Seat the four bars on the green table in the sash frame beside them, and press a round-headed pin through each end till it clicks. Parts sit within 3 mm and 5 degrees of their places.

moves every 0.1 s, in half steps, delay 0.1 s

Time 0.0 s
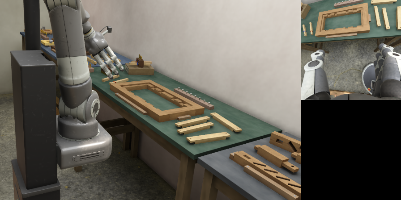C520 R458593624543577547551522417152t500408676i530590678m500590678r470590678e437512497

hold
B500500503
B500500510
B500500520
B500500530
B500500538
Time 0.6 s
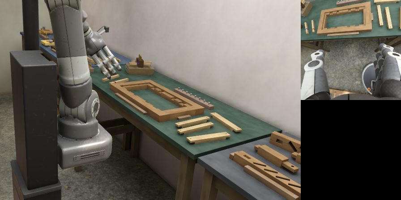C520 R453593624541577549554522419152t500408676i530590678m500590678r470590678e438512497

R497500500 B500500546
B500500554
B500500561
B499500566
B499500570
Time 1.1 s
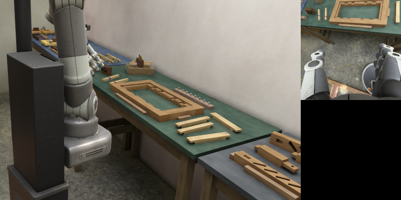C520 R429593626530577556570522432152t500408676i530590678m500590678r470590678e440512498

B500500575
B500500578
R500500500 B500500579
B501500579
B501500577
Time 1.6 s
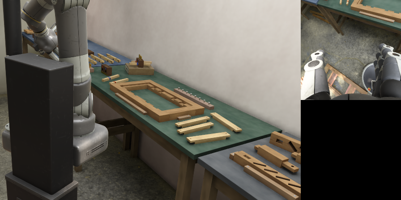C520 R394593619513577562587522455152t500408676i530590678m500590678r470590678e442512499

B500500574
B500500570
B500500566
B500500560
B500500553
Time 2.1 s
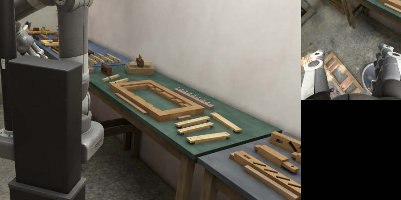C520 R365593604495577564596522481152t500408676i530590678m500590678r470590678e444512502

R502500502 B499500546
B498500540
B499500530
B500500520
B502500510
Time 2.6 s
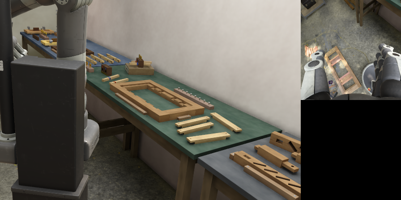C520 R350593593486577562598522495152t500408676i530590678m500590678r470590678e445512503

R520494494 B505500501
B513500497
B523499496
B532499498
B539500502
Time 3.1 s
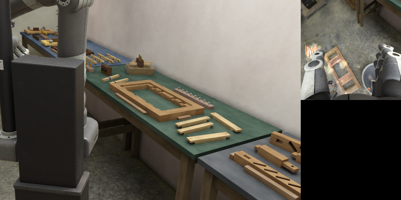C520 R354592599485577562597523495152t500408676i530590678m500590678r470590678e448513506

B546500503
B553500500
B558500500
B562500500
B565500500
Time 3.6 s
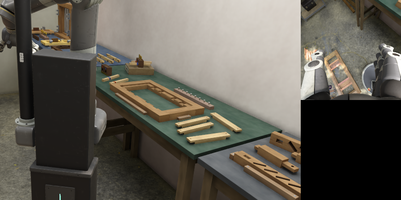C520 R355592628485577562597522495152t500408676i530590678m500590678r470590678e447512536

B566500500
B567500500
B563500500
B559500500
B555500500
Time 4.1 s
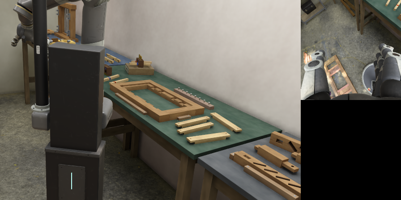C520 R357592664485577562597522496152t500408676i530590678m500590678r470590678e450512572

B547500500
B539500500
B532500500
B523500500
B511500500
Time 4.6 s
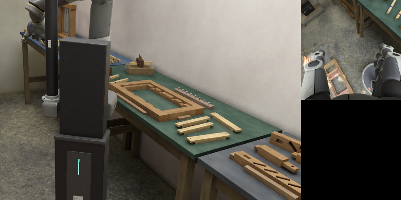C520 R358593688485577561597522496152t500408676i530590678m500590678r470590678e452512596

B502500498
R502504512 B498500490
B498500480
R500500498 B498500469
B498500461
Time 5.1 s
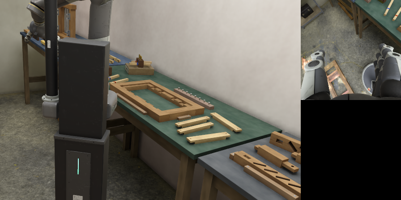C520 R362593692488577562597522492152t500408676i530590678m500590678r470590678e452512600

R502500502 B500500451
B502500444
R502500502 B502500437
B501500431
B500500427
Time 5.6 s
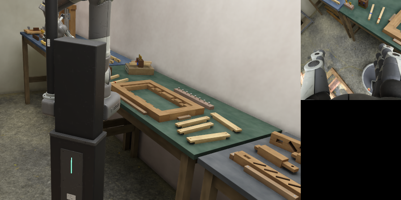C520 R382592706501577564593522472152t500408676i530590678m500590678r470590678e451512597

B500500425
B500500423
B500500422
B500500423
B500500427
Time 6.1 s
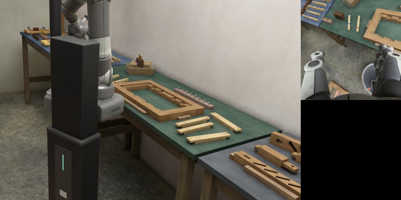C520 R415592719520577560581522445152t500408676i530590678m500590678r470590678e449512595

B500500431
B500500436
B500500443
B500500451
B500500460
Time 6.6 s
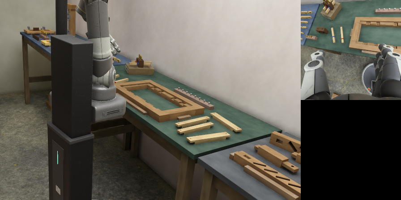C520 R445592722534577554565522427152t500408676i530590678m500590678r470590678e446512593

B500500469
R498500499 B500500479
R497500500 B500500490
R497500500
hold
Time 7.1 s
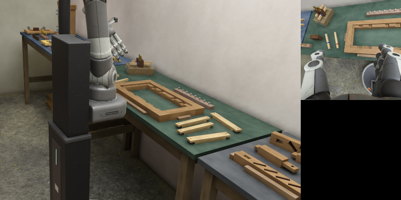C520 R455593721539577551558522422152t500408676i530590678m500590678r470590678e445512593

hold
R503500500t500501500i500499500m500499500r500499500
R514504499499500502500t500509500i500491500m500491500r500491500
R529510496496500502500t500512500i500488500m500488500r500488500e514500499
R552516490495498503500t500511499i500489499m500489499r500489499e528498497
R570522487493498505500t500508499i500490499m500490499r500490499e537498496
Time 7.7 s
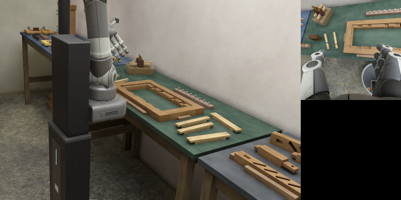C520 R457594721538578550558522422143t500415677i530582679m500582679r470582679e446512593

R577524485493498505500t500507500i500489500m500489500r500489500e537498499
R577526485492500504500t500506500i500488500m500488500r500488500e528500500
R575524487492500504500t500507500i500488500m500488500r500488500e517500504
R577524488492500504500t500507499i500488500m500488500r500488500
R578524486492500504500t500508499i500488500m500488500r500488500
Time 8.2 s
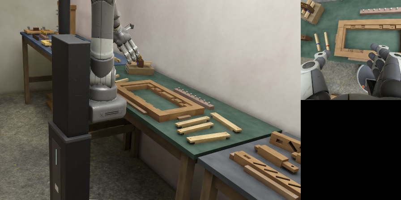C520 R478601717533583545559519421114t500426676i530564678m500564678r470564678e454511593

R578524486492498504500t500509500i500488500m500488500r500488500
R578524486493498505500t500510500i500488500m500488500r500488500
R578524486493500505500t500511500i500488500m500488500r500488500
R577524485492500504500t500511500i500488500m500488500r500488500
R577524485492500504500t500511500i500488500m500488500r500488500
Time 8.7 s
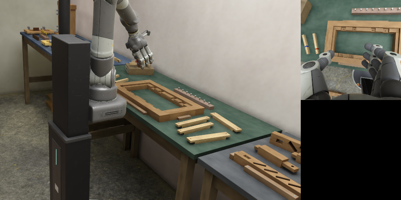C520 R500608713529588539559516421084t500439676i530546678m500546678r470546678e456511598

R576526482492500504500t500510500i500488500m500488500r500488500
R575526478492500504500t500512500i500495500m500495500r500495500
R571526476492500504500t500512500i500495500m500495500r500495500
R570528472492500504500t500512500
R569528469492498504500t500512500
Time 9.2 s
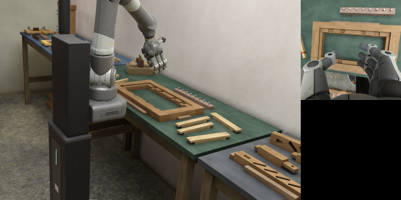C520 R521615707524592531559512420055t500455676i530533678m500533678r470533678e458510609

R569528463491500505500t500503500i500498500m500498500r500498500
R565528458491500505500t500509498i500494499m500494499r500494499
R561530454491500505500t500502500i500499500m500499500r500499500
R558530451491500505500t500510498i500497499m500497499r500497499
R553530448491500505500t500501500i500503500m500503500r500503500
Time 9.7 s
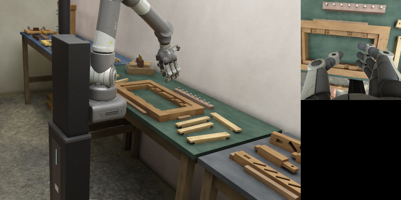C520 R539623697519595523559508419038t500466675i530528678m500528678r470528678e461510623

R550530445491500505500e515510548
R548530441491500505500t500498501i500503501m500503501r500503501
R544530440491498505500
R542530436491500505500
R540530435491500505500
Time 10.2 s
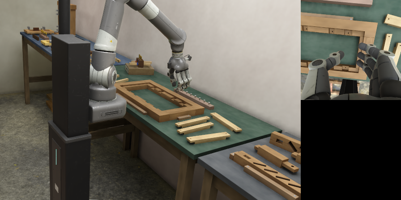C520 R553632681513598515559504419040t500467676i530531678m500531678r470531678e467513635

R537530435489500504500
R536530434489502504500
R536530434491500505500
R536530434491500505500
R536530434491502505500
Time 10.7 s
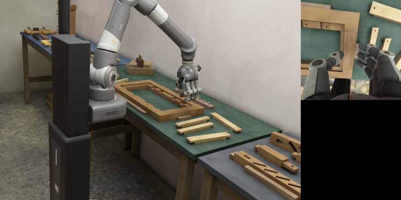C520 R563640662508600506559500419040t500467676i530531678m500531678r470531678e477517643

R537528435491500505500
R535528438491500505500
R526522452493500502500
R517514467494500501500
R508504484
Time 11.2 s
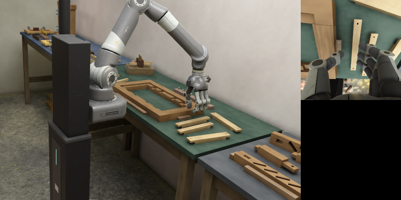C520 R573648645503600498559497419040t500467676i530531678m500531678r470531678e489523648

hold
hold
hold
R501512498
R504524495
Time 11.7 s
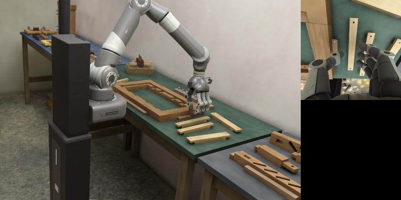C520 R574649643503600496559495419040t500467676i530531678m500531678r470531678e490524649

R506540492
R508550491
R505546494500502500500
R501536498t500504500i500495500m500495500r500495500
R498526499t500505500
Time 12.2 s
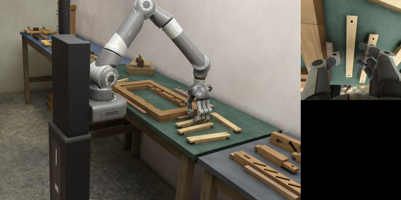C520 R575660641502600496558496419040t500467676i530531678m500531678r470531678e497529651

R498518499t500505500i500494500m500494500r500494500
R500510500t500505500i500494500m500494500r500494500
Rt500505500i500495500m500494500r500494500
Rt500505500i500494500m500494500r500494500
Rt500499500i500494500m500494500r500494500
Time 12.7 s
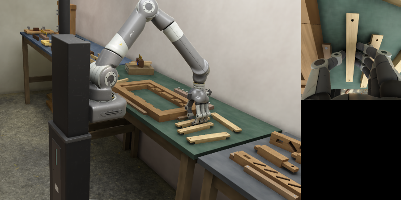C520 R575664641503600496558496419026t500473676i530523678m500523678r470523678e499531652

Rt500504499i500498499m500498499r500498499
Rt500512496i500496498m500495498r500495498
Rt500520493i500493497m500493497r500493497
Rt500521492i500491496m500491496r500491496
R500498500i500490496m500490496r500490496
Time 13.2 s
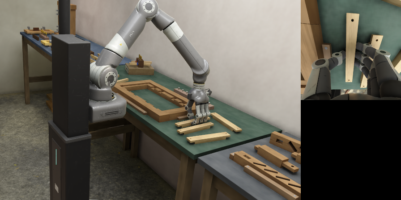C520 R575664641503600496558496419022t500475676i530521678m500521678r470520678e499531652

R500488500m500489496
R500472500i500490497
R497446503
R493430512
R474446538
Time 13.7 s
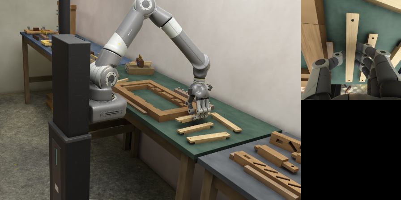C520 R575655642503600496558495419022t500475675i530521678m500520678r470520678e495528651

R455474564
R446492580499502502500
R443498583
R444500581e460496521
R446500579502502501500e460498521
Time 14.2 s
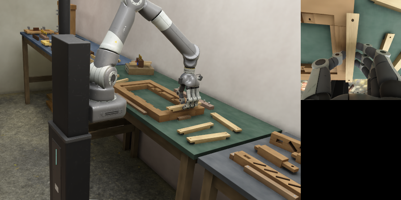C520 R562650661503600496557495418022t500475675i530521678m500520678r470520678e482522652

R446500582e462498518
R446500582500502500500e465498515
R446500580e466500516
R446500580
R448500576502502501500
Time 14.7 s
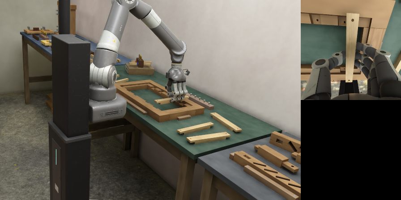C520 R546650683503600496556495417022t500475675i530521678m500520678r470520678e471522657

R454500569
R469506544
R484510523
R495506509
R499502502
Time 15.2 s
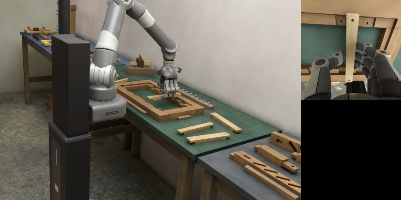C520 R537651697502600496555496417022t500475675i530521678m500520678r470520678e466523661

hold
hold
R495500509
R488500518
R481502526
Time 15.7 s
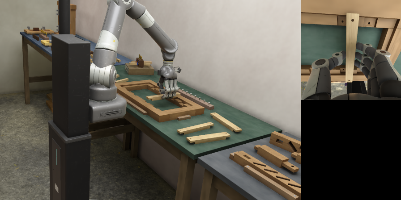C520 R536651698502600497555496417022t500475675i530521678m500520678r470520678e465524662

R482508529
R486516520
R494522508
R500522500
R501520498
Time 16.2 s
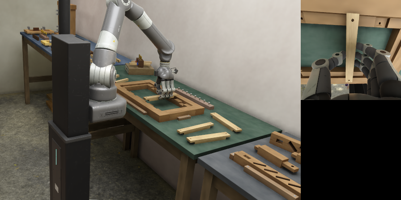C520 R533655703502600496555496417022t500475675i530521678m500520678r470520678e464526665

R500518500
R500516500
R500514500
R500514500
R501514498
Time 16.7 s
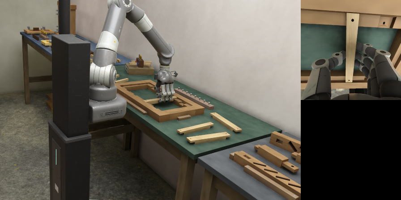C520 R533660703502600497555496417022t500475675i530521678m500520678r470520678e465528668

R500512500
R500506500
R498502499
hold
hold
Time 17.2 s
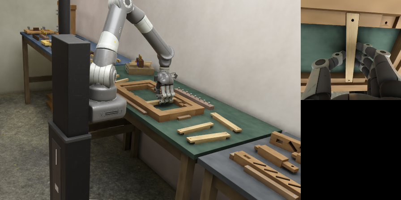C520 R533662703502600497555496417022t500475675i530521678m500520678r470520678e466528669

R500500500t500515495i500492498m500492498r500492498
R500498500t500505498i500497499m500497499r500497499
Rt500499500i500501500m500501500r500501500
Rt500498500i500502500m500502500r500502500
Rt500497500i500503500m500503500r500503500
Rt500496500i500504500m500504500r500504500
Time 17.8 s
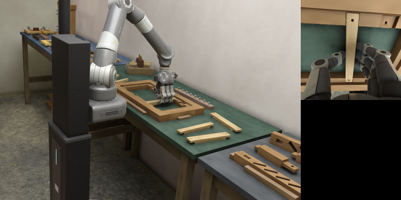C520 R533662703502600497555496417025t500473676i530522678m500522678r470522678e466528669

Rt500494500i500507500m500507500r500507500
Rt500496500
Rt500499500i500502500m500502500r500502500
R500490500t500494500i500507500m500507500r500507500
R500476500
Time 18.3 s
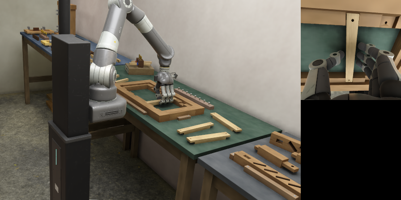C520 R533662703502600497555496417037t500468676i530529678m500529678r470529678e466528669

R505454491
R512436476
R525448451499502502500
R539478423
R549498411500504500500
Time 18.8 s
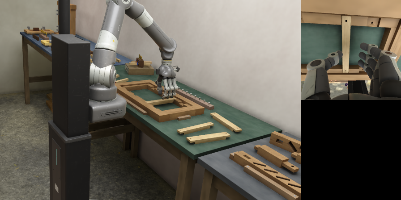C520 R536650697502600497554496416049t500463676i530535678m500535678r470535678e465523660

R551502405500504500500
R547500404500504500500
R547500407498504499500
R549500408497504500500
R549500405499504502500
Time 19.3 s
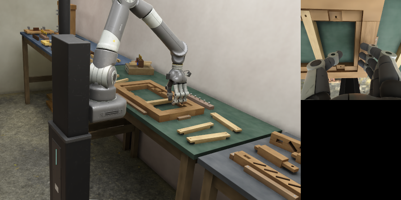C520 R549650671502600497552496414049t500462676i530535678m500535678r470535678e473520652

R549500405500504500500
R549500405498504499500
R549498408498504499500
R549500408498504499500
R549500405498504499500
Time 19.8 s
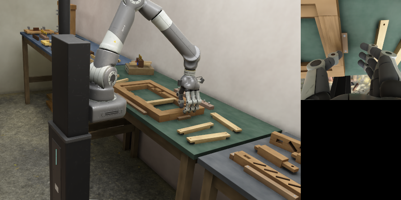C520 R563650645501600496548496413049t500462676i530535678m500535678r470535678e483521648

R549500405500504500500e544516490
R549500408500504500500e549518488
R549500408498504499500e551516482
R547500407e552518478
R547500407501504498500
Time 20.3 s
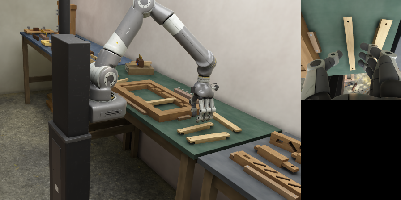C520 R577650619501600496545496411049t500462676i530535678m500535678r470535678e497525643

R546506411
R542514420498504499500
R529522446
R512528476
R502520494
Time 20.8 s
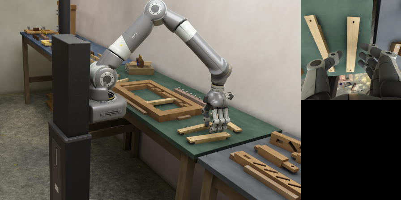C520 R588653597501600496542496409049t500462676i530535678m500535678r470535678e511532636

hold
R499500502
hold
hold
R500508500
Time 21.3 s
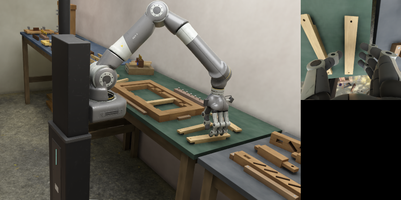C520 R588655596502600496542496409049t500462676i530535678m500535678r470535678e513533636

R499518502
R500526503
R502530501t500502500i500498500m500498500r500498500
R500528500t500505500i500495500m500494500r500494500
R498522499i500494500
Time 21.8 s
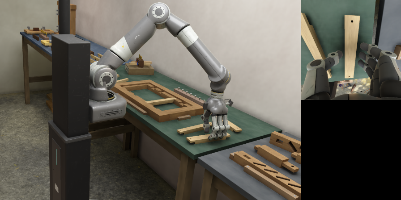C520 R589661596502600496542496409049t500463676i530535678m500535678r470535678e515536637

R498514499t500505500i500495500m500494500r500494500
Rt500505500i500495500m500494500r500494500
Rt500505500i500495500m500494500r500494500
Rt500501500i500495500m500494500r500494500
Rt500502499i500499499m500498499r500498499
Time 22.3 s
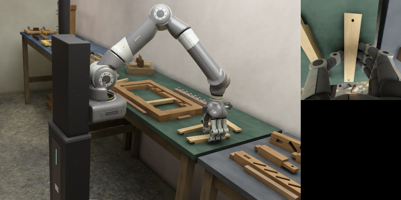C520 R588664596502600496542496409035t500468676i530527678m500527679r470527679e517537637

Rt500509497i500496498m500496498r500496498
Rt500518494i500493497m500493497r500493497
Rt500521493i500491497m500490497r500490497
Ri500491498
R500490500
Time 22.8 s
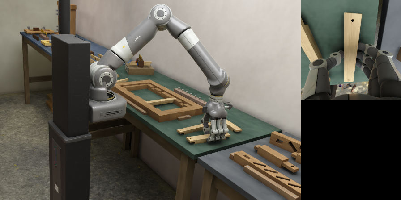C520 R588664596502600496542496409033t500470675i530526678m500526678r470525678e517537637

R500476500
R499452504
R495430509
R482438535500498500500
R467468566500496500500
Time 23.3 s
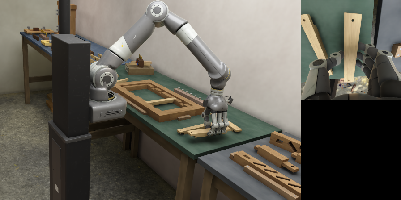C520 R588654597502600496542495409032t500470675i530526678m500526678r470525678e511532637

R461490587499494502500
R458498592
R457500591502496501500
R455500590502494501500
R455500590
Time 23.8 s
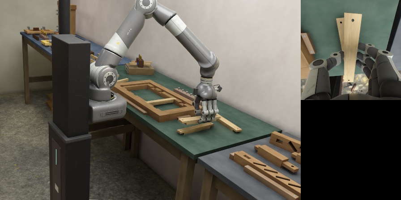C520 R577650620502600496546495411032t500470675i530526678m500526678r470525678e497525643

R457500591500496500500
R458498590500494500500
R458500590e461496525
R458500590502496501500
R457500591502494501500
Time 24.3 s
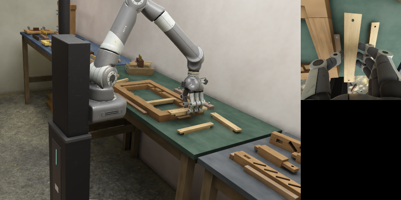C520 R565650645503600496550495413032t500470675i530526678m500526678r470525678e484522649

R458500590
R458500590500496503500
R459500588499494502500
R463500581500496500500
R470504558
